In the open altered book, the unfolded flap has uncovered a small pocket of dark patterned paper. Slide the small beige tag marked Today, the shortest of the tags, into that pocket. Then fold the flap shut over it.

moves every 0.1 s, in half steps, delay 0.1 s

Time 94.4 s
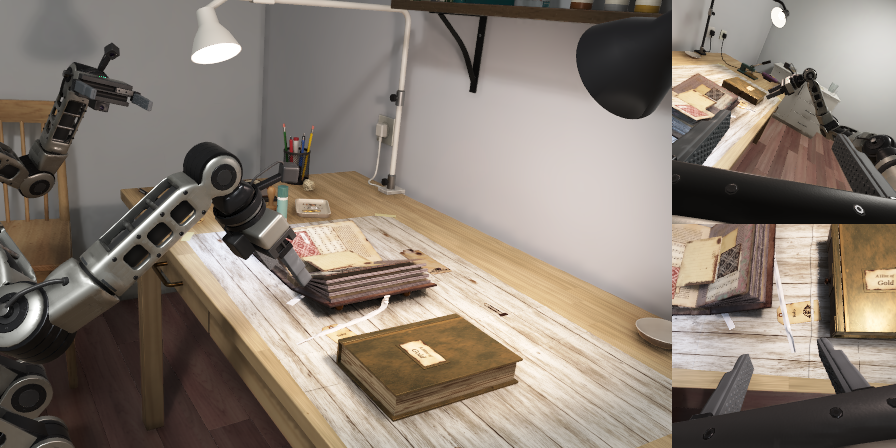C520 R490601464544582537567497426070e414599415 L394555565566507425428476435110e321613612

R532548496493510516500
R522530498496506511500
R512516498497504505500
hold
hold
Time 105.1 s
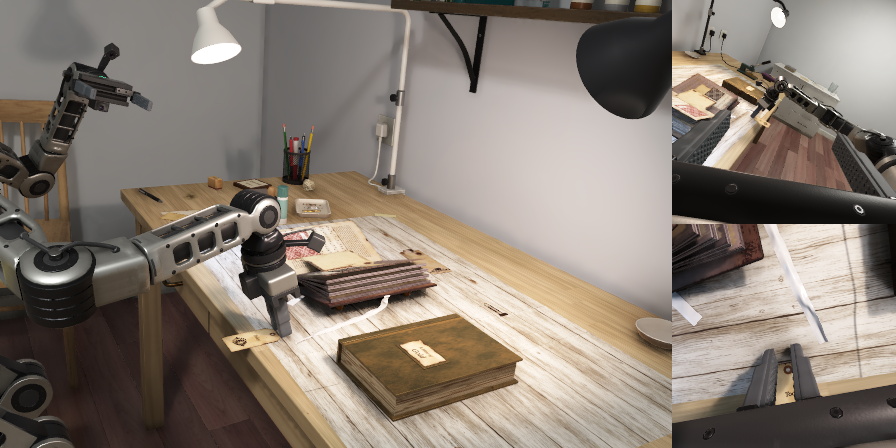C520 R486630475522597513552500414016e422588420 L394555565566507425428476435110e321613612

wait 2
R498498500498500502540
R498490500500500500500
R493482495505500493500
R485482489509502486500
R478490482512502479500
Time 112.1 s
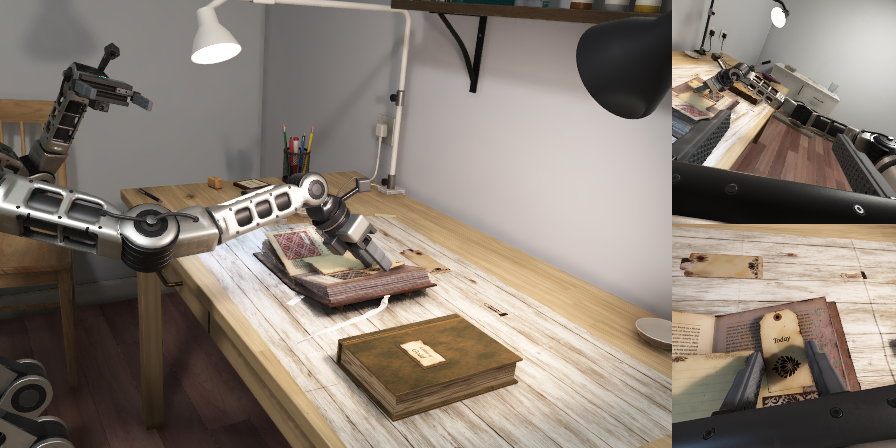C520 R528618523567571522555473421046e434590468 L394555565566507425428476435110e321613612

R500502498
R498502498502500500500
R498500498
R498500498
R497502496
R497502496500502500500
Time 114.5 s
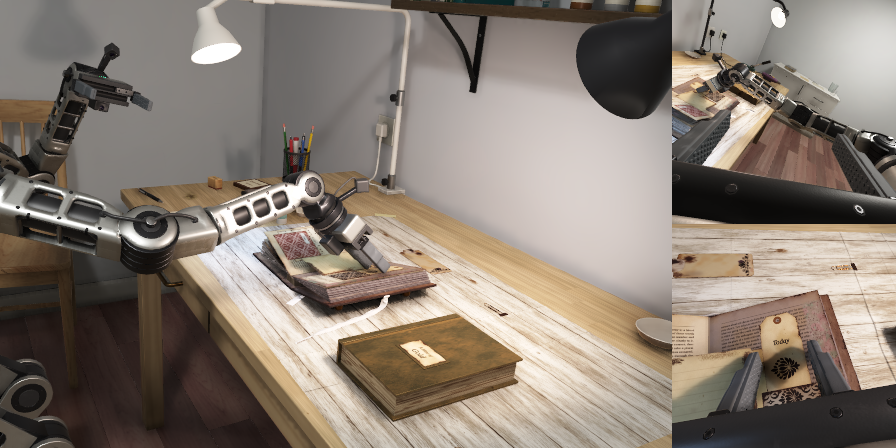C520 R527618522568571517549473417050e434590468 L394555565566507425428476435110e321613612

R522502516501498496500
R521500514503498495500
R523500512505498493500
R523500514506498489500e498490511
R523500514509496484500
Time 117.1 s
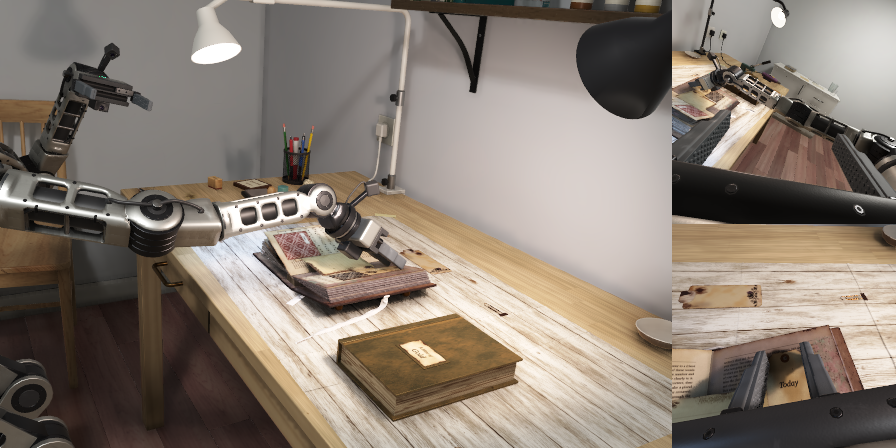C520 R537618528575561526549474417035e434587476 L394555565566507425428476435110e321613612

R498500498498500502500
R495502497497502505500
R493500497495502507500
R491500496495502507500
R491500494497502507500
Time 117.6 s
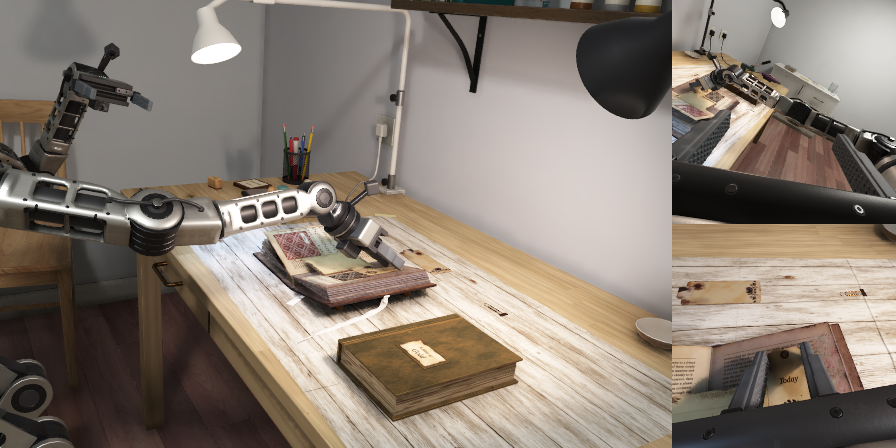C520 R536618527573564524549474417035e434586476 L394555565566507425428476435110e321613612

R495502495497502505500
R498502498
R498500500498500502500
hold
hold
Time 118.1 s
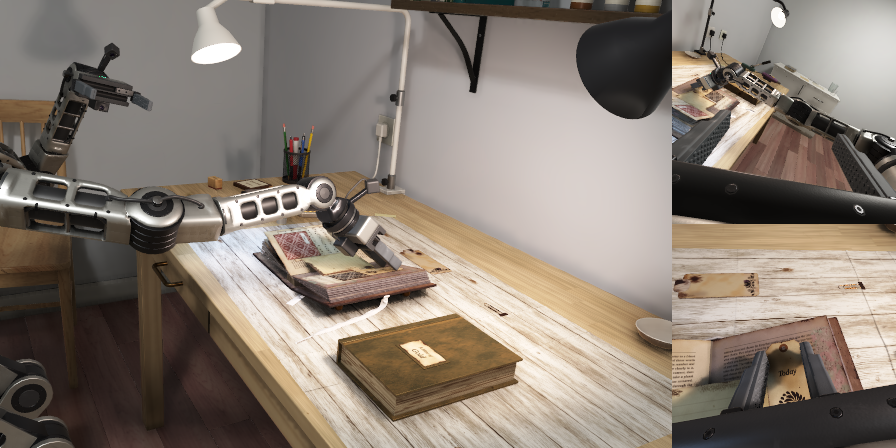C520 R534618526571567521549474417035e434585476 L394555565566507425428476435110e321613612

hold
R500502500502500500500
R502500500502500498500
R502500500
R502500502502500498500
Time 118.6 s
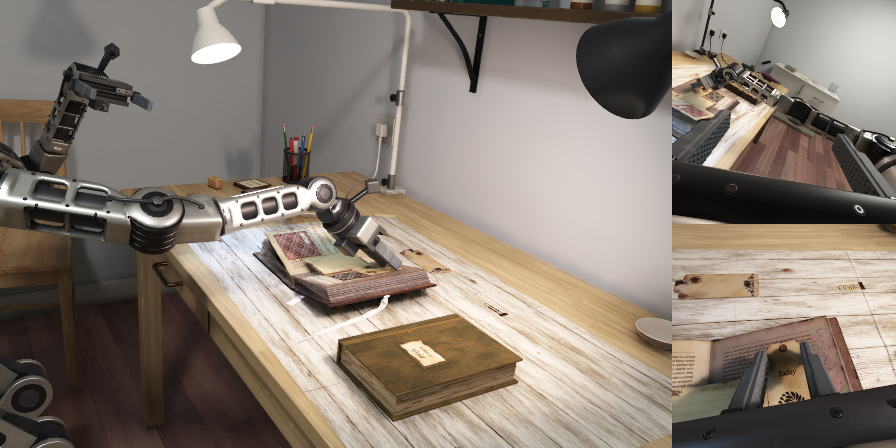C520 R534618526572566522549474417035e434585476 L394555565566507425428476435110e321613612

hold
R500500500500500500500
R500500500
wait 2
R498500500498500500500
R496500499
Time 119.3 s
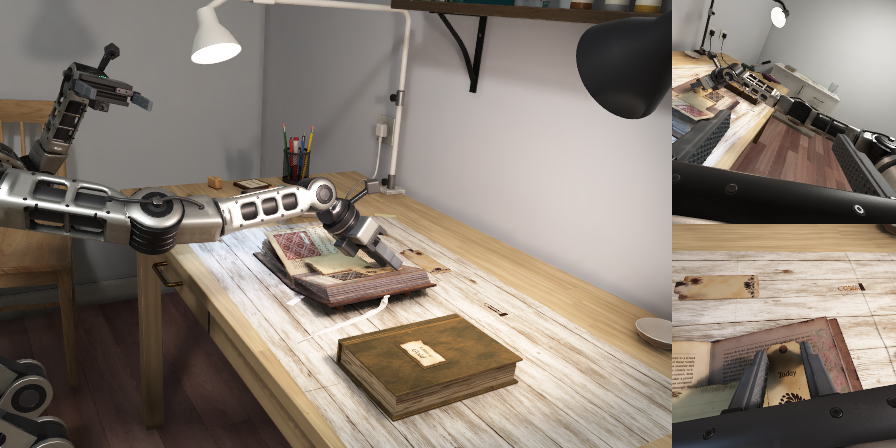C520 R535618526572566522549474417035e434585476 L394555565566507425428476435110e321613612

R495500497496500501500
R493500493494502501500
R491498494495502503500
R488502490
R488502492498500502500
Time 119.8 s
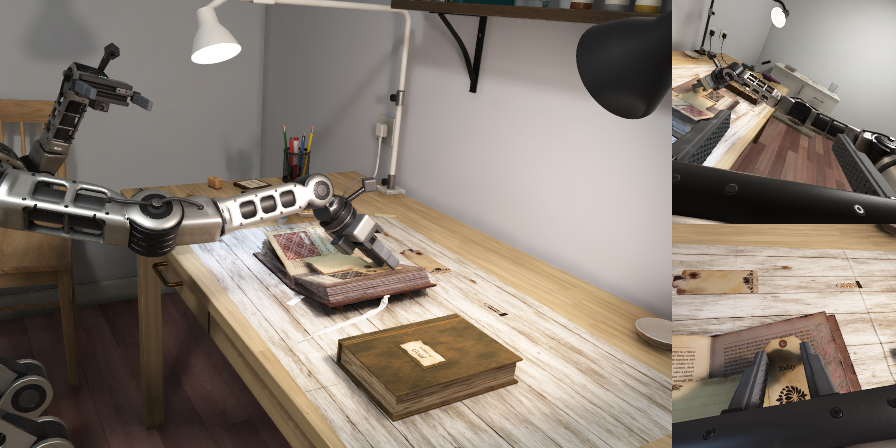C520 R533618526571568519549472417035e434586474 L394555565566507425428476435110e321613612

R488502492497502505500
R489502494
R491500494499502504500
R490502492
R493500495498500502500
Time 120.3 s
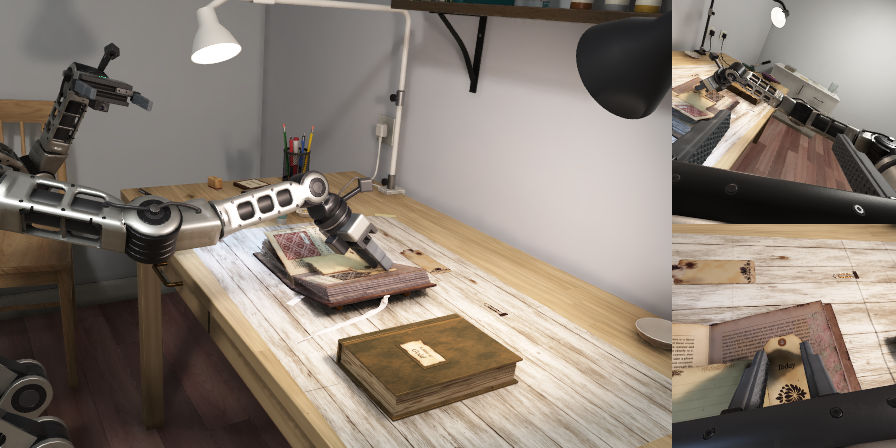C520 R530618524569570517549472417035e435587471 L394555565566507425428476435110e321613612

R495502497
hold
hold
hold
R498492502500500500497
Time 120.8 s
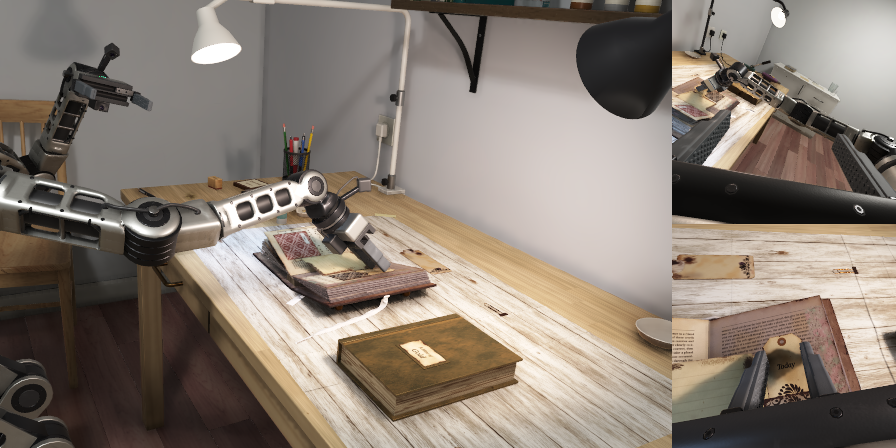C520 R528618523568571516549472417035e435587469 L394555565566507425428476435110e321613612

R499484504500500500496
R506478511502498498500
R514482518503498495497
R527488521508496488500
R537496523509496486497
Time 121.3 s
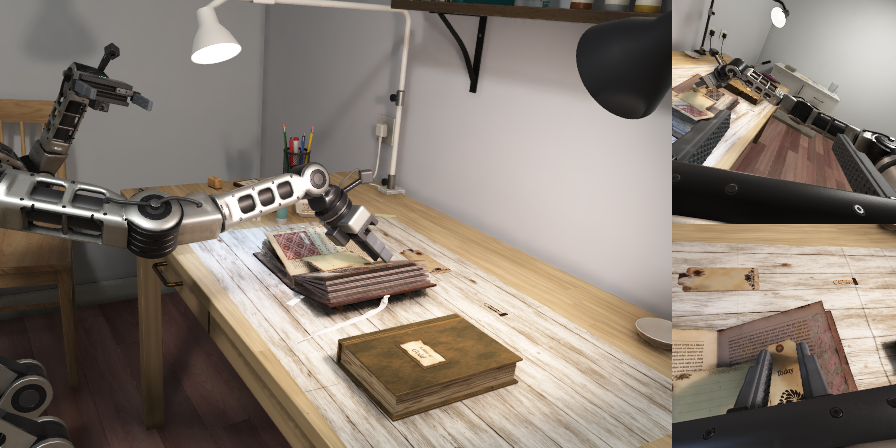C520 R530614526570569519549472417028e435585472 L394555565566507425428476435110e321613612

R529510512508496488500
R515518503505498493497
R507520494
R504516497502498498497
R502510498
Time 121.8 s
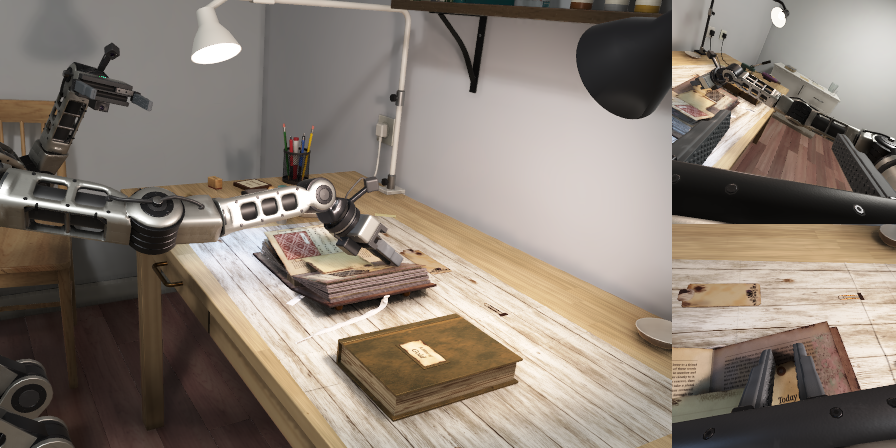C520 R536617528575562524549473417018e434586476 L394555565566507425428476435110e321613612

hold
hold
R500500500
hold
R498500500498502502500
R498500498
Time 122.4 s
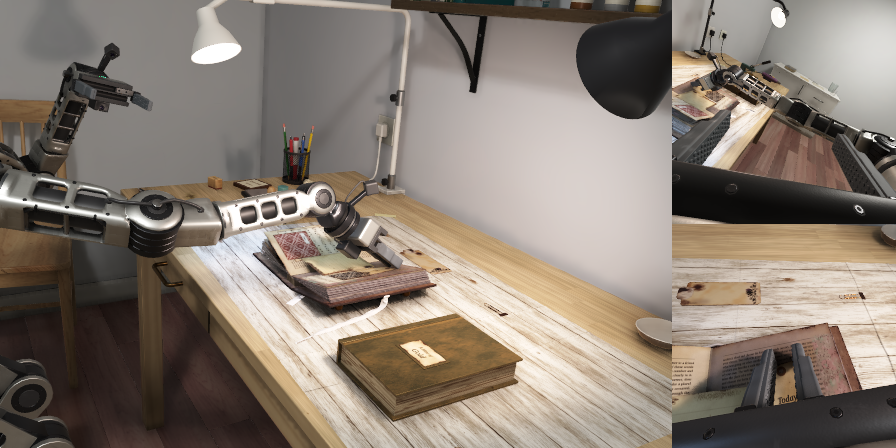C520 R536618527575562524549473417019e434586475 L394555565566507425428476435110e321613612

R495500495497502505500
R492502491495502507500
R490500492495502507500
R490500490495502507500
R490500490495502507500
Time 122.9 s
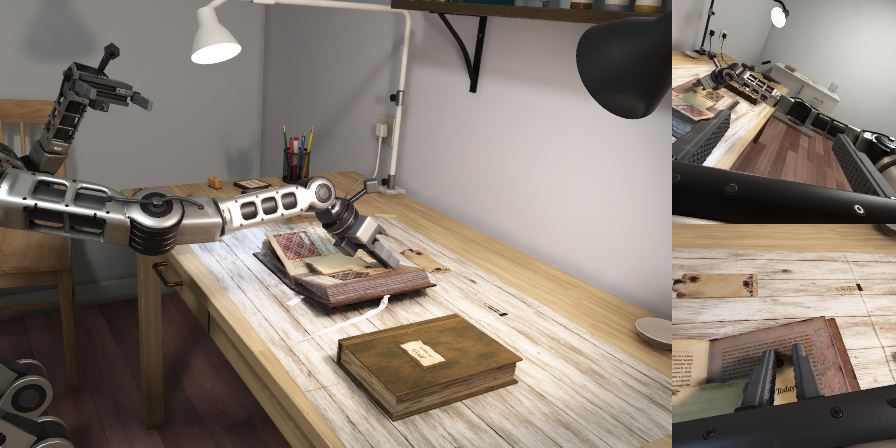C520 R534618526572566520549472417019e434586475 L394555565566507425428476435110e321613612

R488500492497502507500
R486502491497502505500
R486502491
R486502491498502502500
R486500491499502504500
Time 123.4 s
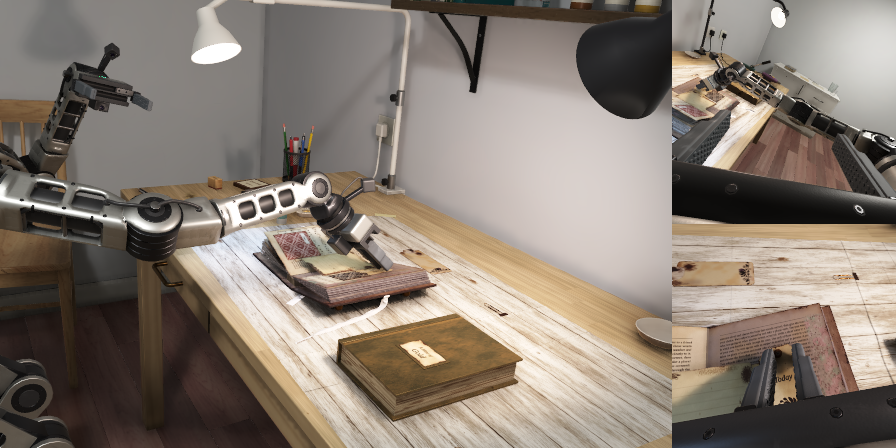C520 R531618523569570518549472417019e435586472 L394555565566507425428476435110e321613612

R488500492
R491500496
R495502497
hold
R500500500
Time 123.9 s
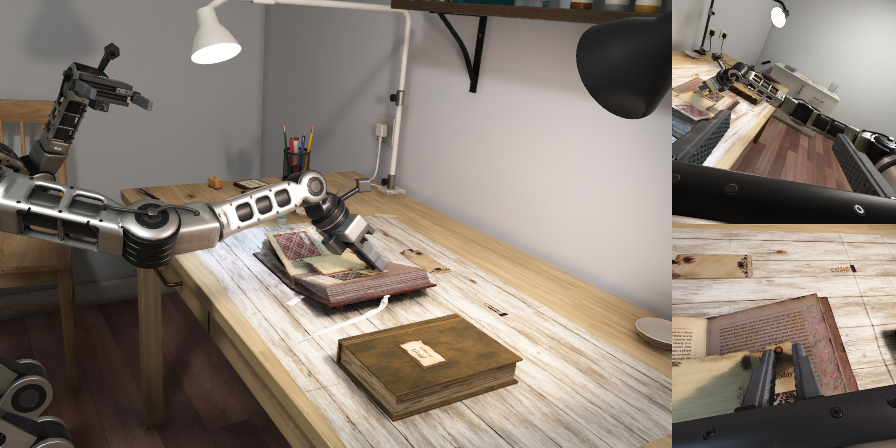C520 R528618522568571517549473417019e435588468 L394555565566507425428476435110e321613612

hold
hold
R498500498
R493500495
R491500494498500500500
R490500492
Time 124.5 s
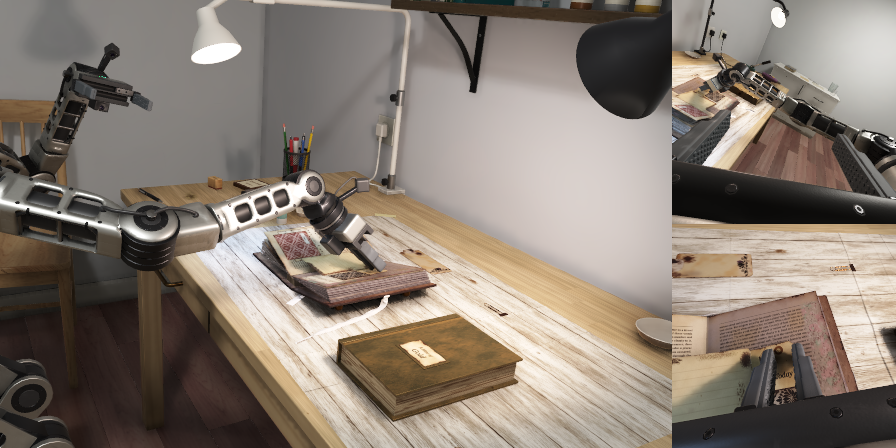C520 R527618521568571517549473417019e435588466 L394555565566507425428476435110e321613612

R490500492
R490500492
R489500494
R491502494
R493502493
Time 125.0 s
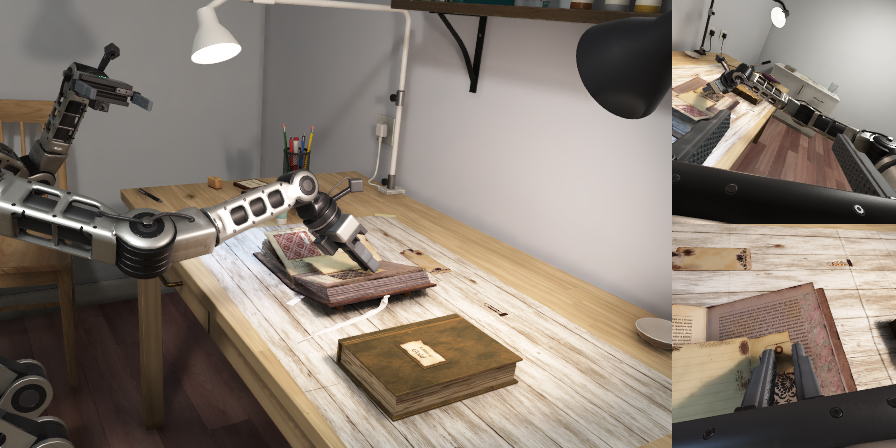C520 R524618519568571516549472417019e435590462 L394555565566507425428476435110e321613612

R493500495
R495500497
hold
hold
R498496500496500499510
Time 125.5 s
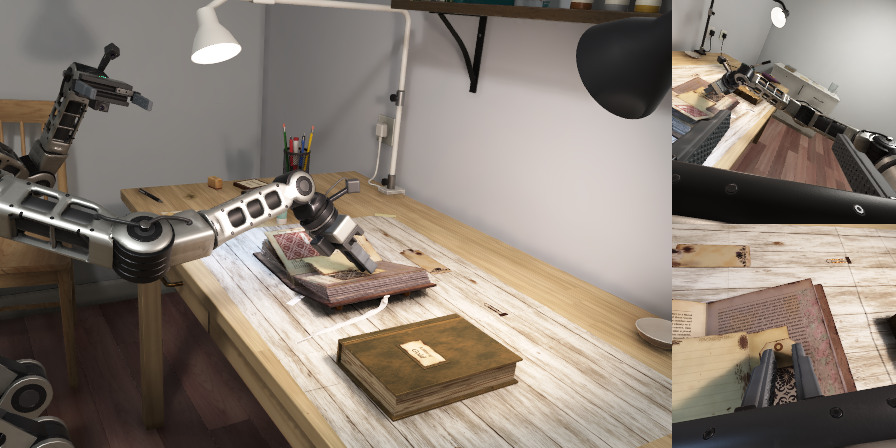C520 R523618518568571516549472417019e434590460 L394555565566507425428476435110e321613612

R496492503493500495500
R495486505488500492500
R493482507486500491500
R488476511489498494500
R480472510493496497500
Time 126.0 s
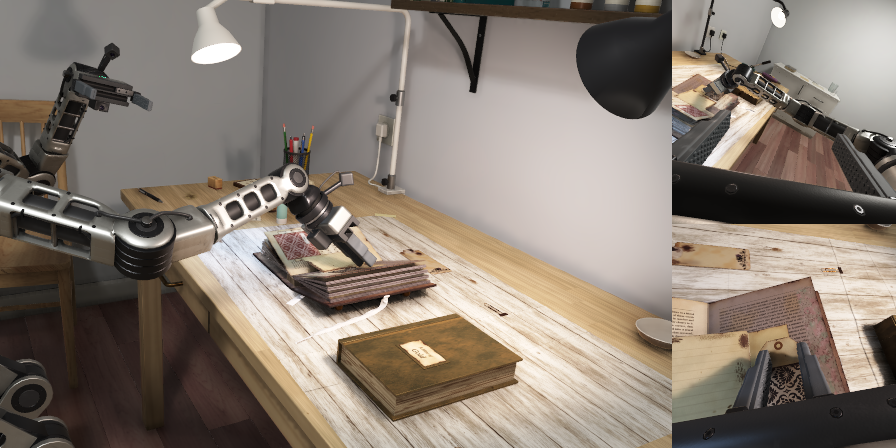C520 R522614520572568510547462420029e435589461 L394555565566507425428476435110e321613612

R473476510491488496500
R471484508486480493500e498506478
R471494506484474491500
R472500504482470489500
R474500503479470488500
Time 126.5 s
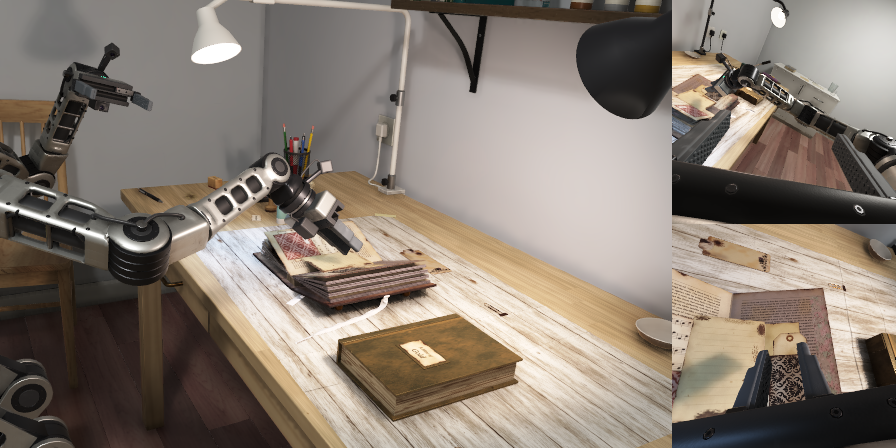C520 R514610522575565514556450434029e434589456 L394555565566507425428476435110e321613612

R474502503479470488500
R472500504482470489500
R472500504482470489500
R473500506480472490500
R473502506480472490500
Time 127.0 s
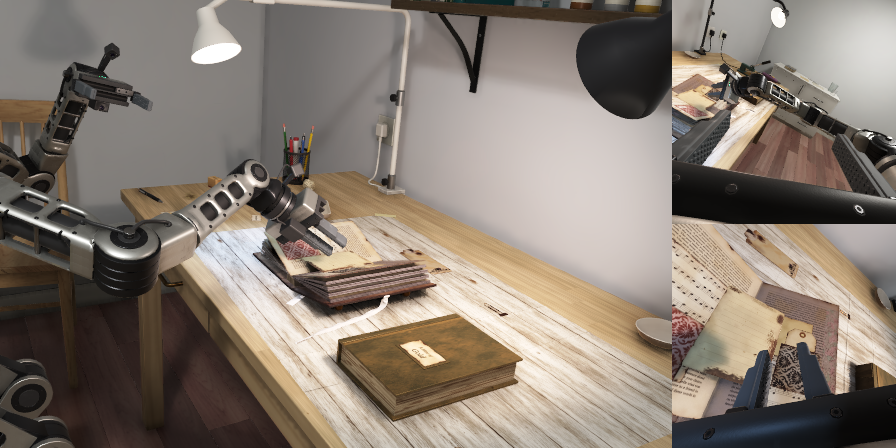C520 R507610523576560524565433463029e433590447 L394555565566507425428476435110e321613612

R473502506482470489500
R472502504482470489500
R472500504479470488500
R470500504479470488500
R470500504482470489500
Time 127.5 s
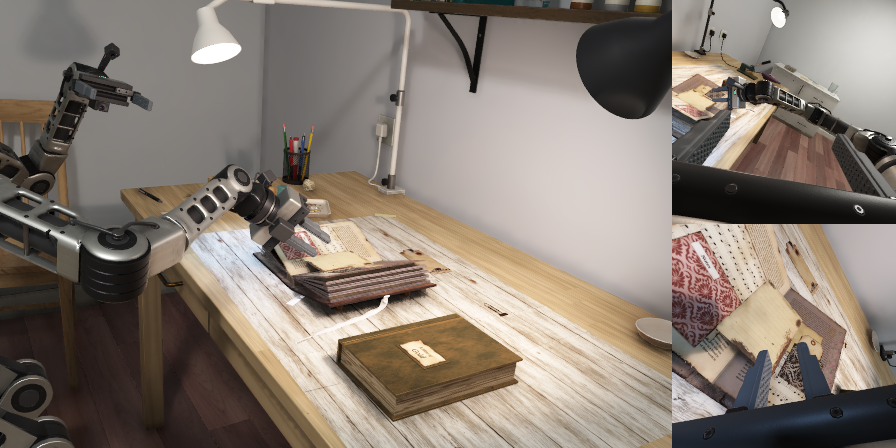C520 R499610524574558534562422496029e432588440 L394555565566507425428476435110e321613612

R473504506482472489500
R481514506484476491500
R489526508487480495500
R499538506491490498500
R507538507498496498500
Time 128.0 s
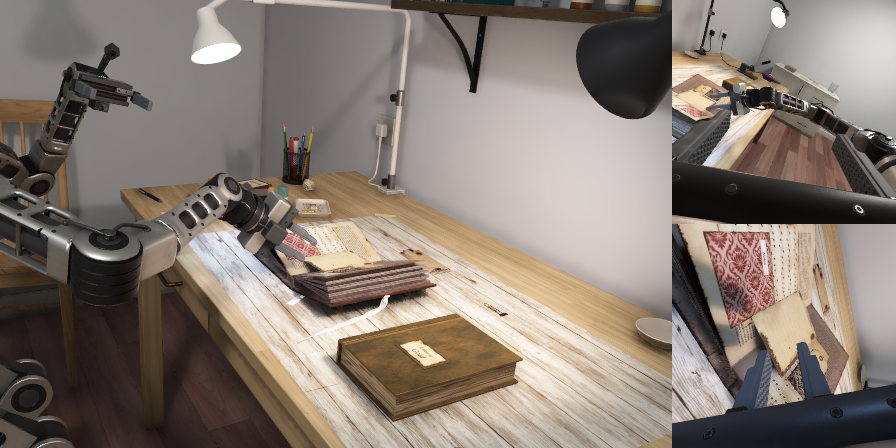C520 R494614526570558542554419521029e430587435 L394555565566507425428476435110e321613612

R516526509
R521512512
R519504512
R514500509
R507500505
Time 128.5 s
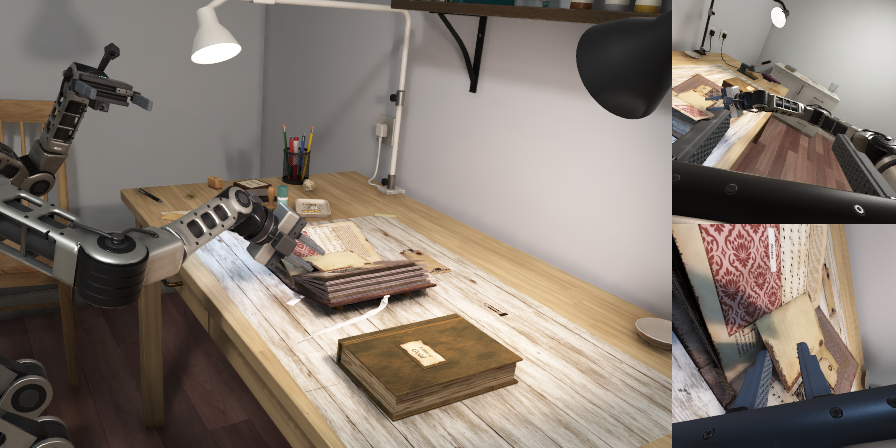C520 R498619528570557542554418522029e431590438 L394555565566507425428476435110e321613612

R502500502
hold
hold
R502498500502504502500
R504496501505506505500
R507494503510510508500
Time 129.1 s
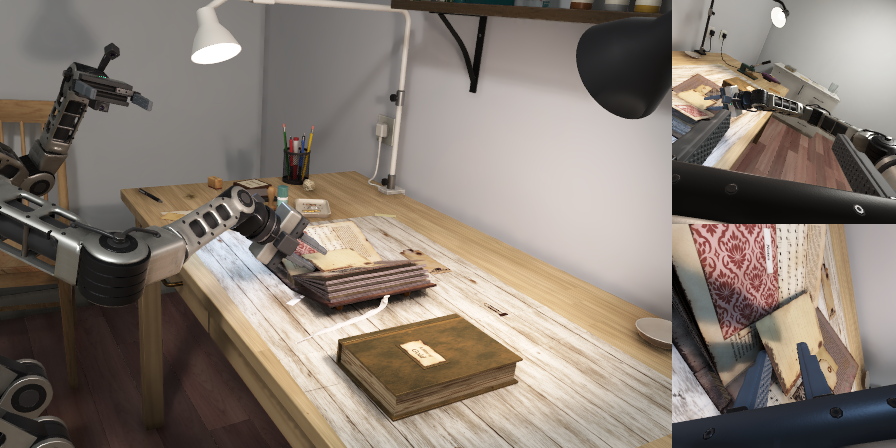C520 R499619529570557542554419521029e431590440 L394555565566507425428476435110e321613612

R509490502515514511500
R508488498520518516500
R507486496522520518500
R507486494522520518500
R507486493522522518500
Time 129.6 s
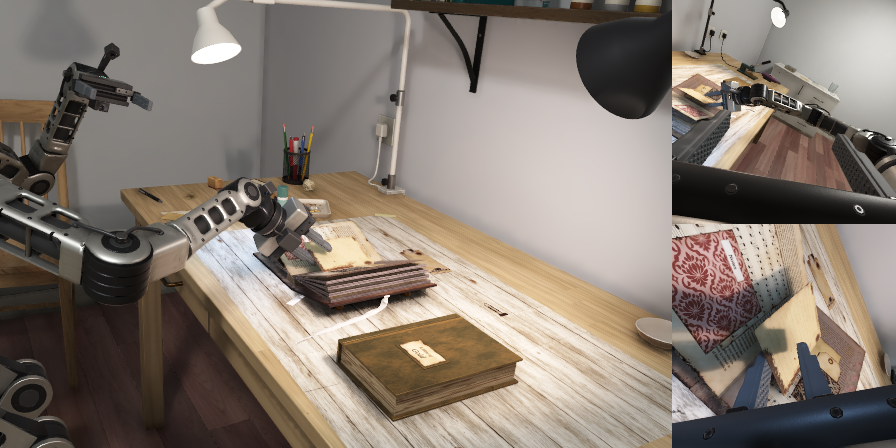C520 R501616529569560541566424500029e432590441 L394555565566507425428476435110e321613612

R506486491522522518500
R506486489522522518500
R505488487522522518500
R505488485520524518500
R505488485520524518500
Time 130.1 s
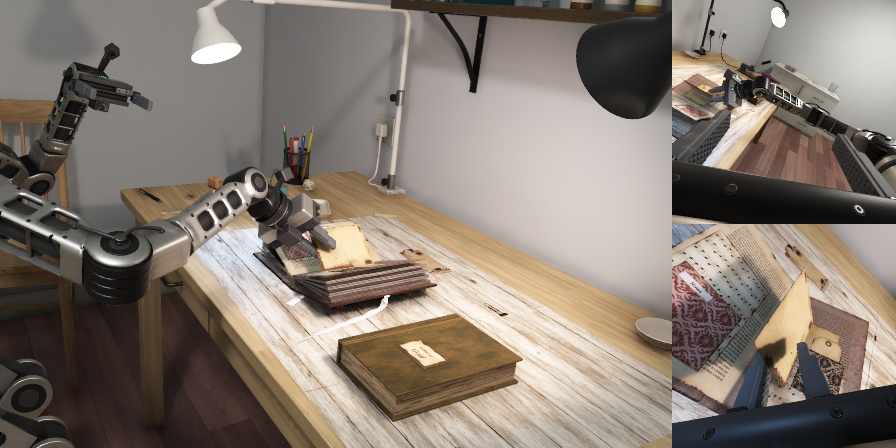C520 R502612526566563540575440471029e432590442 L394555565566507425428476435110e321613612

R505488487522522518500
R505492485522524518500
R503496485520524516500
R502496487520524516500
R502496487520524518500
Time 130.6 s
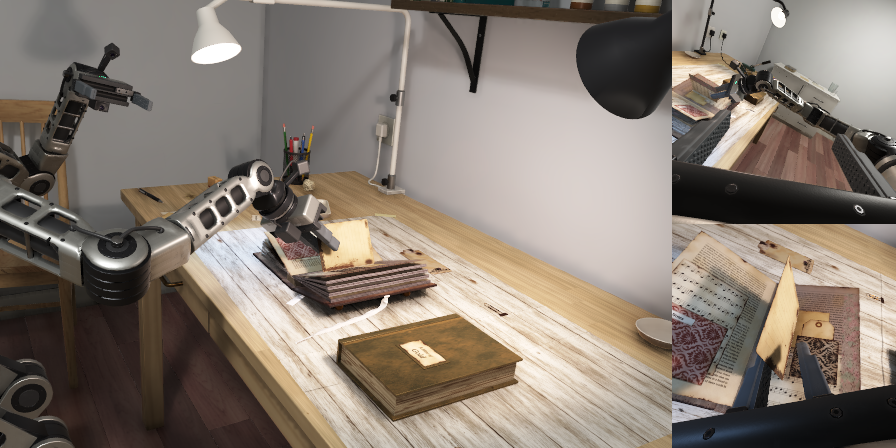C520 R503610522564567538573461444029e431590441 L394555565566507425428476435110e321613612

R502498487520524518500
R502498489520524516500
R504498489520524516500
R504498489520526516500
R504500489518526517500
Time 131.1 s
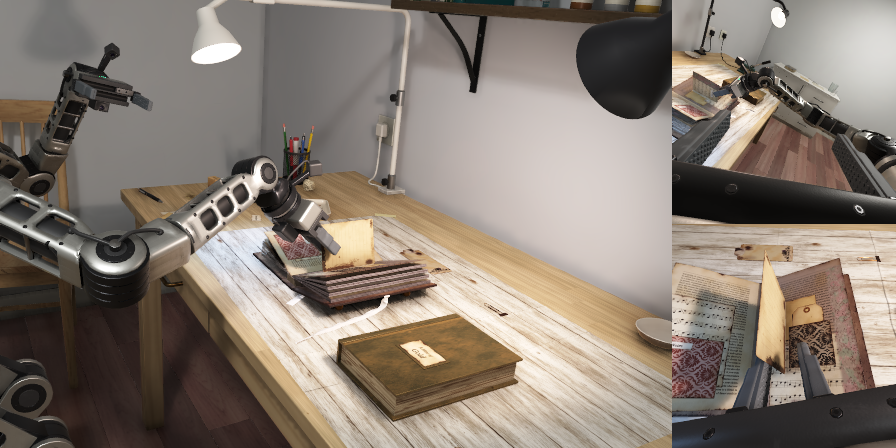C520 R504609518561570537562486423029e431591441 L394555565566507425428476435110e321613612

R504502491518526517500
R506500491520526516500
R508502488520526516500
R510502488518526517500
R508504488518526517500
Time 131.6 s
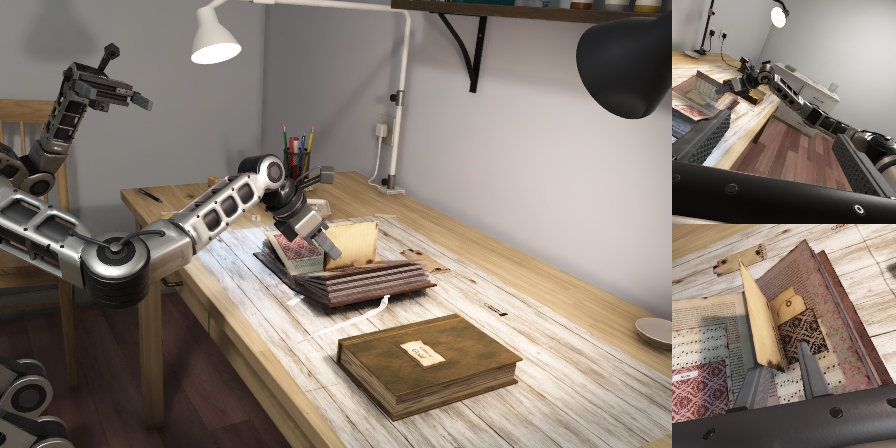C520 R506609515559573535541510409029e431592442 L394555565566507425428476435110e321613612

R509504486517526515500
R509506484517524515500
R505506483515522513500e498496492
R496504482510518510500
R486500482505510505500
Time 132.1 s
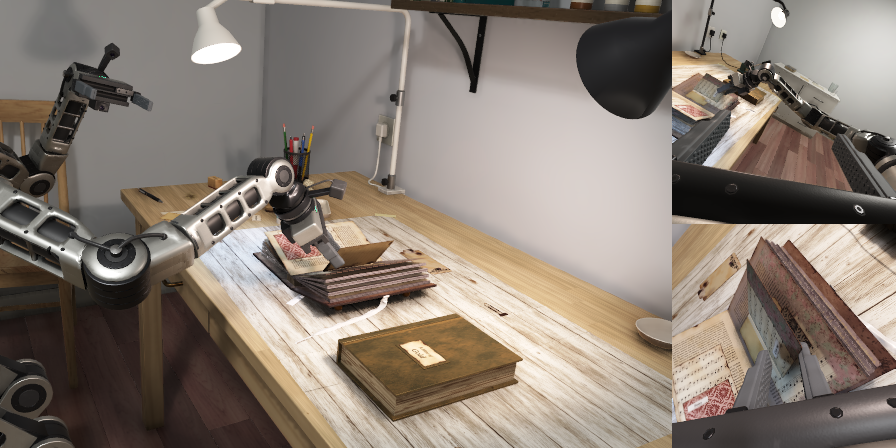C520 R508611512555576533516529406028e431592443 L394555565566507425428476435110e321612612

R480498484502504502500
R479490486
R479480486
R479460488
R484444491
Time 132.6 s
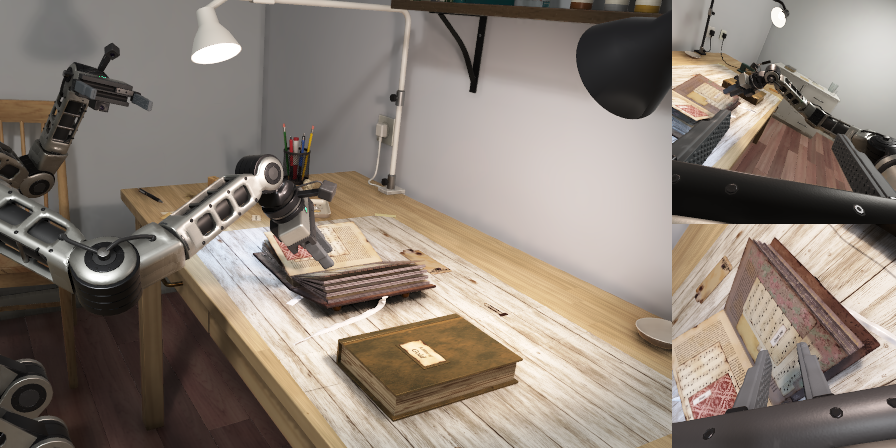C520 R503609507555576533511532406029e430592437 L394555565566507425428476435110e321612612

R489450494
R493470495
R497488496
R500496500
hold
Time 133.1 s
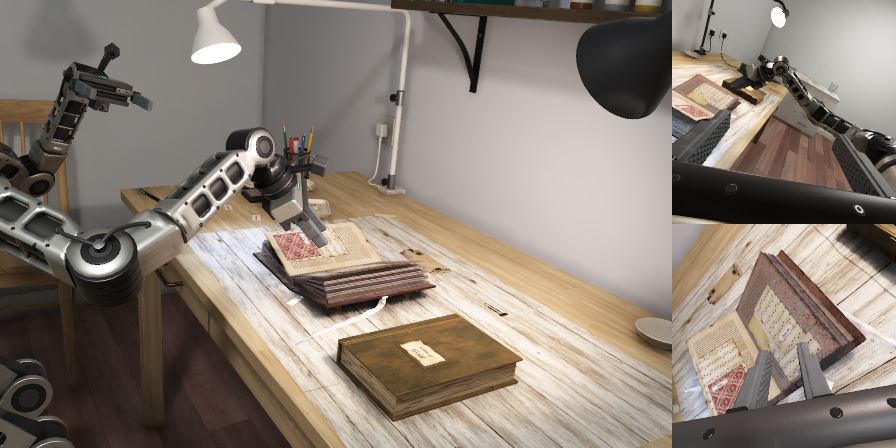C520 R500599506555576533511532406029e430588436 L394555565566507425428476435110e321612612

hold
R496490499500500502540
R491478496498500502540
R486458491497500505540
R481442488495500507540
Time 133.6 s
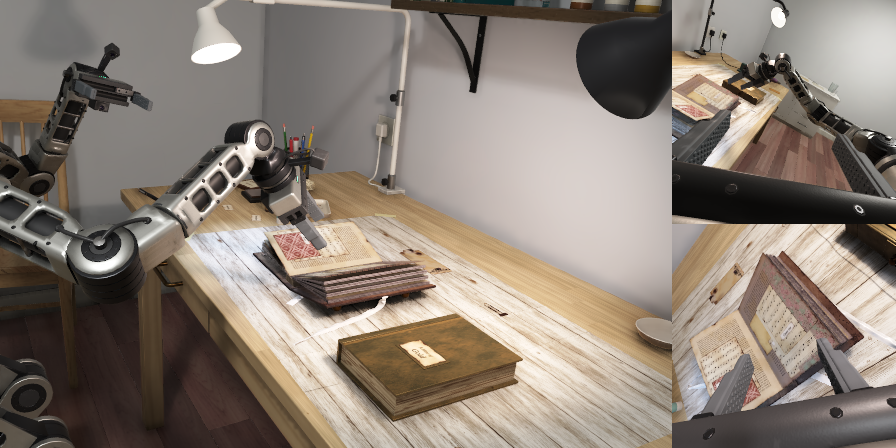C520 R499595505554578532511531406069e431587436 L394555565566507425428476435110e321612612

R477434486495500507537
R477438486495500507500
R484452491497500505500
R489470496499500504500
R495488497
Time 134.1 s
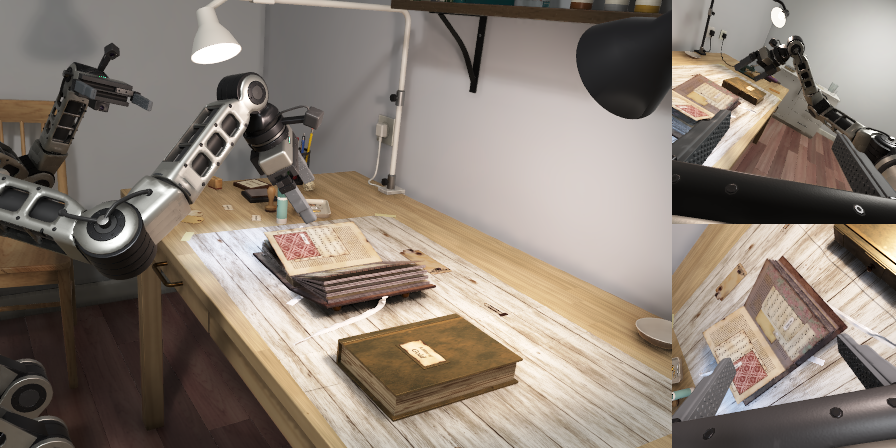C520 R493580502550582529509529405110e433580439 L394555565566507425428476435110e321612612

R500496498
hold
hold
hold
hold
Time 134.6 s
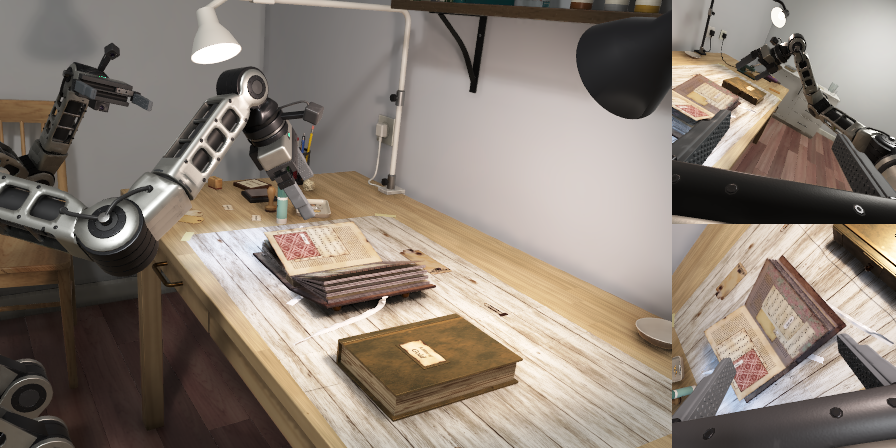C520 R493579501549582529509529405110e433579439 L394555565566507425428476435110e321612612

hold
hold
hold
hold
hold
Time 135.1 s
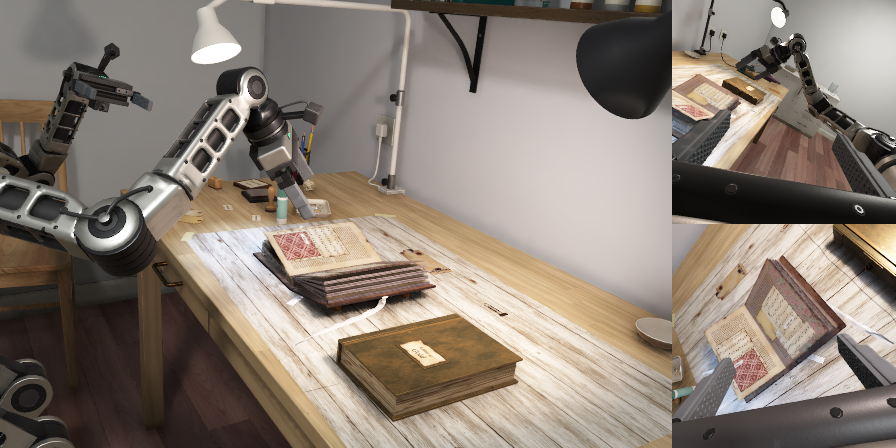C520 R493579502549582529509529405110e433579439 L394555565566507425428476435110e321612612

done
